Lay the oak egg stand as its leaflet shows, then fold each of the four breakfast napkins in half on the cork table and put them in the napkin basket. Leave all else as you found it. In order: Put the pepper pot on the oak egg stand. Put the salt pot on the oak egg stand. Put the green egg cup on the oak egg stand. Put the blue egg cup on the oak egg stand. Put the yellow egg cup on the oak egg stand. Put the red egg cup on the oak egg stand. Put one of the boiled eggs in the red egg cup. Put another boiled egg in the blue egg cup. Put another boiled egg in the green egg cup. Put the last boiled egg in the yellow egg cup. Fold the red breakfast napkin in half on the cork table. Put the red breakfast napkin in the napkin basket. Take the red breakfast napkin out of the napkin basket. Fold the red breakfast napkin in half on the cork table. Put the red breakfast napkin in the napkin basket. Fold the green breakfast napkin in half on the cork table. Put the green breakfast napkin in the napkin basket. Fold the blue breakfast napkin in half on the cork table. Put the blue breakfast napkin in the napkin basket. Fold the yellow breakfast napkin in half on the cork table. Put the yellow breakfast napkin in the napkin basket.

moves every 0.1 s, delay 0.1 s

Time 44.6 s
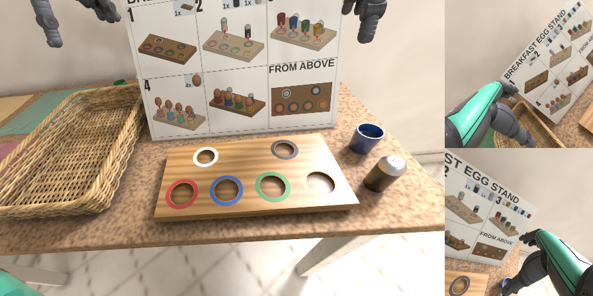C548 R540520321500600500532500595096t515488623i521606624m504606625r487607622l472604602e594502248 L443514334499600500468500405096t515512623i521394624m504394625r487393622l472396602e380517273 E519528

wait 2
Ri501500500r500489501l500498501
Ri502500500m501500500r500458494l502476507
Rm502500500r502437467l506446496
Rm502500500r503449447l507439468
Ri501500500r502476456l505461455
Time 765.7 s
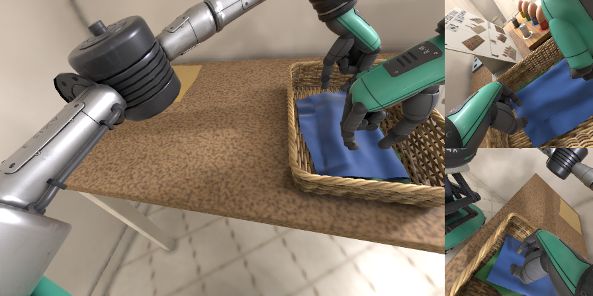C547 R546557299517598496404517522012t515528624i515567625m506543574r490540566l479539559e609519232 L552558341485599503403484517013t515473625i515434625m506456574r490460566l479461559e465522307 E522528

R497513500 L494513499
R500512500 L496513499500500500500
R500510500 L499511500
R500508499 L500509500
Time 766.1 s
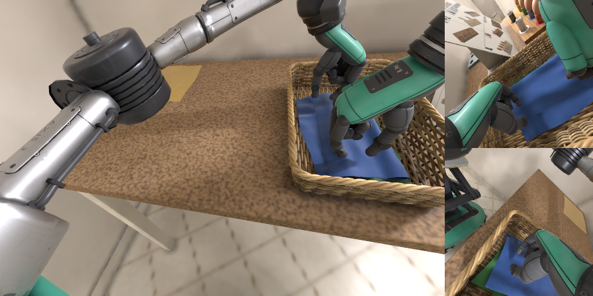C547 R544563300519598496404519522012t515528624i515566625m506543574r490540566l479539559e608520233 L548563341483598503403483517013t515473625i515434625m506456574r490460566l479461559e461525309 E522528

R500505499 L500506499
L500503500
R500501500
hold
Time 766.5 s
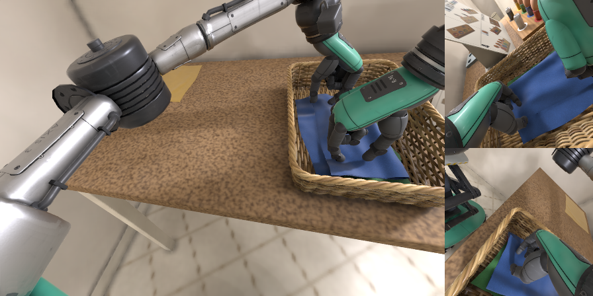C547 R544565300519598496404519522012t515528624i515566625m506543574r490540566l479539559e608522233 L548566341483598503403483517013t515473625i515434625m506456574r490460566l479461559e460526309 E522528

hold
R498499500 L498499500
R497499500 L497499500
R496499500 L495499500
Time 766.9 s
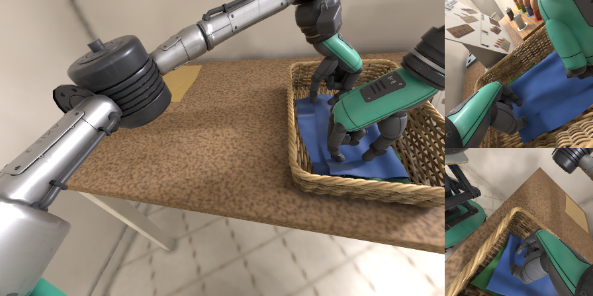C547 R544565300518598496404519522012t515528624i515566625m506543574r490540566l479539559e608522233 L548566341483598503403483517013t515473625i515434625m506456574r490460566l479461559e460526309 E522528

R496500501 L495500501
R496500501 L495500501
R496500501 L495500501
R496500500 L495500501
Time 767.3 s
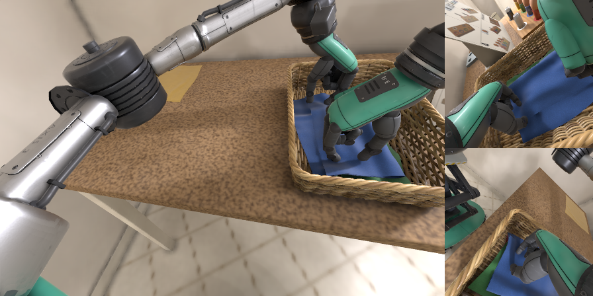C547 R543565300519598496404519522012t515528624i515566625m506543574r490540566l479539559e608522234 L546566342483599503403483517013t515473625i515434625m506456574r490460566l479461559e458526309 E522528

R497500500 L496500500
hold
hold
hold
